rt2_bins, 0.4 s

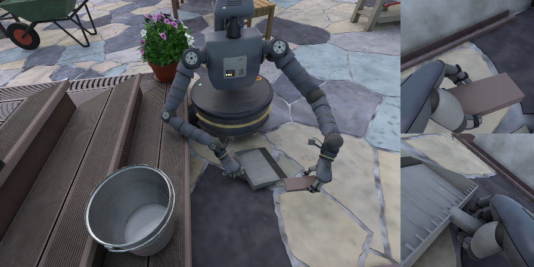R 496 -33 21, 10 27 -96, 84 48 23, 8, tips 18 37 121, 21 87 125, 5 34 102, -9 31 93, -19 33 93. L 651 256 143, -5 -42 -91, -99 12 0, 54, tips 14 -12 125, 23 -81 125, 6 -81 125, -10 -43 56, -22 -41 51. Camera 1134 -191 1044, -69 -3 -72, 5 99 -9

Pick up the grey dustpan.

0 128 128 128 128 128 128 255 133 160 116 128 128 128 128 124 120 128 126 121 129 126 124 128 128 128 128 128 128 150 128 128 128 128 128 128 128 128 128 128 128 128 128 128 128
